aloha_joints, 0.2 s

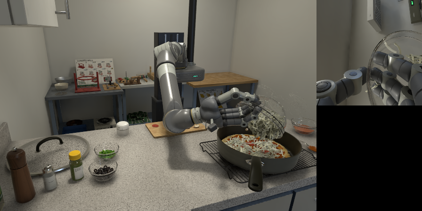R joints 32 81 24 51 59 103 32, 865 -52 1189, 51 78 37, -5 45 -89, 0, tips 0 -10 174, 30 14 176, 0 11 179, -30 16 180. Torso joints 889. Base. Camera 1430 -557 1415, -90 28 -33, 30 95 0
[0.564, 1.415, 0.414, 0.890, 1.038, 1.797, 0.554, 0.00, 0.000, -0.010, 0.174, 0.030, 0.014, 0.176, 0.000, 0.011, 0.179, -0.030, 0.016, 0.180, 0.889, 0.000, 0.000, 0.000]

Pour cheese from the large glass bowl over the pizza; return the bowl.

[0.574, 1.439, 0.416, 0.855, 1.032, 1.830, 0.580, 0.00, 0.000, 0.016, 0.159, 0.030, 0.003, 0.172, 0.000, -0.009, 0.170, -0.030, -0.005, 0.171, 0.889, 0.000, 0.000, 0.000]
